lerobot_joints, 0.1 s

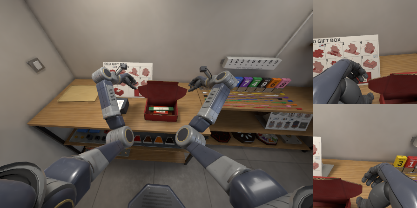R joints -18 59 46 76 -3 -83 -1, 679 -177 1056, 18 54 -82, 97 -24 6, 36, tips 15 21 124, 21 73 125, 4 72 125, -13 73 122, -28 75 109. L joints -6 53 27 74 10 -83 7, 681 191 1054, 17 -54 -82, -97 -23 -6, 36, tips 15 -21 124, 21 -73 125, 4 -72 125, -13 -73 121, -28 -74 110. Torso joints 612. Base. Head 4 46. Camera 117 6 1474, 69 5 -72, 7 -100 0
{"right_j1.pos": -18.1, "right_j2.pos": 58.8, "right_j3.pos": 45.8, "right_j4.pos": 76.0, "right_j5.pos": -3.5, "right_j6.pos": -82.7, "right_j7.pos": -0.8, "right_grip.pos": 37, "right_thumb_x.pos": 14.5, "right_thumb_y.pos": 21.5, "right_thumb_z.pos": 124.2, "right_index_x.pos": 21.2, "right_index_y.pos": 72.5, "right_index_z.pos": 125.1, "right_middle_x.pos": 3.9, "right_middle_y.pos": 72.3, "right_middle_z.pos": 125.2, "right_ring_x.pos": -12.7, "right_ring_y.pos": 72.8, "right_ring_z.pos": 121.9, "right_little_x.pos": -27.7, "right_little_y.pos": 74.9, "right_little_z.pos": 109.2, "left_j1.pos": -6.1, "left_j2.pos": 53.5, "left_j3.pos": 27.4, "left_j4.pos": 74.2, "left_j5.pos": 9.9, "left_j6.pos": -82.7, "left_j7.pos": 7.1, "left_grip.pos": 38, "left_thumb_x.pos": 14.9, "left_thumb_y.pos": -21.4, "left_thumb_z.pos": 124.1, "left_index_x.pos": 21.0, "left_index_y.pos": -72.6, "left_index_z.pos": 125.1, "left_middle_x.pos": 4.1, "left_middle_y.pos": -72.2, "left_middle_z.pos": 124.8, "left_ring_x.pos": -12.8, "left_ring_y.pos": -72.9, "left_ring_z.pos": 121.5, "left_little_x.pos": -27.6, "left_little_y.pos": -74.4, "left_little_z.pos": 109.5, "t1.pos": 611.8, "forward.pos": 0.0, "left.pos": 0.0, "turn_left.pos": 0.0, "pan.pos": 3.9, "tilt.pos": 46.0}

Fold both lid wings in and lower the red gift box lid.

{"right_j1.pos": -13.1, "right_j2.pos": 66.8, "right_j3.pos": 43.4, "right_j4.pos": 61.7, "right_j5.pos": -10.5, "right_j6.pos": -84.8, "right_j7.pos": 5.9, "right_grip.pos": 38, "right_thumb_x.pos": 14.6, "right_thumb_y.pos": 21.2, "right_thumb_z.pos": 124.2, "right_index_x.pos": 21.2, "right_index_y.pos": 72.6, "right_index_z.pos": 125.1, "right_middle_x.pos": 4.0, "right_middle_y.pos": 72.2, "right_middle_z.pos": 125.1, "right_ring_x.pos": -12.7, "right_ring_y.pos": 72.5, "right_ring_z.pos": 121.0, "right_little_x.pos": -27.9, "right_little_y.pos": 74.2, "right_little_z.pos": 109.2, "left_j1.pos": -3.4, "left_j2.pos": 62.6, "left_j3.pos": 25.7, "left_j4.pos": 60.0, "left_j5.pos": 4.5, "left_j6.pos": -85.4, "left_j7.pos": 12.5, "left_grip.pos": 38, "left_thumb_x.pos": 15.1, "left_thumb_y.pos": -22.0, "left_thumb_z.pos": 124.1, "left_index_x.pos": 21.0, "left_index_y.pos": -72.6, "left_index_z.pos": 125.1, "left_middle_x.pos": 4.1, "left_middle_y.pos": -72.3, "left_middle_z.pos": 124.8, "left_ring_x.pos": -12.4, "left_ring_y.pos": -72.9, "left_ring_z.pos": 121.5, "left_little_x.pos": -27.7, "left_little_y.pos": -73.7, "left_little_z.pos": 109.5, "t1.pos": 611.7, "forward.pos": 0.0, "left.pos": -0.1, "turn_left.pos": 0.0, "pan.pos": 3.9, "tilt.pos": 46.0}
